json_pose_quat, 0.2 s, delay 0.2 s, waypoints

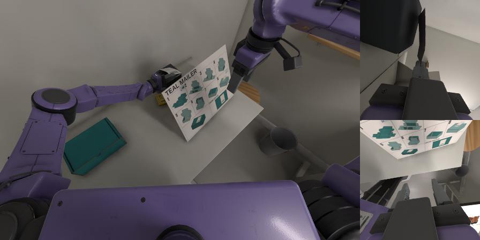R 420 -200 353, 0 0 -100, 64 -77 0, 60. L 697 17 125, 65 -75 -16, 19 -5 98, 0. Base. Head -2 61. Camera 116 -2 676, 48 -2 -88, -4 -100 0
{"right": {"position": [0.420, -0.200, 0.353], "rotation": [0.001, -0.940, -0.341, -0.001], "gripper": 0.060}, "left": {"position": [0.697, 0.017, 0.125], "rotation": [0.618, 0.698, 0.305, 0.193], "gripper": 0.000}, "base": [0.000, 0.000, 0.000], "head": [-0.038, 1.069]}

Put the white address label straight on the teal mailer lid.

{"right": {"position": [0.419, -0.201, 0.353], "rotation": [0.000, -0.938, -0.346, -0.002]}, "left": {"position": [0.631, 0.040, 0.153], "rotation": [0.663, 0.712, 0.207, 0.101]}, "head": [-0.035, 1.068]}
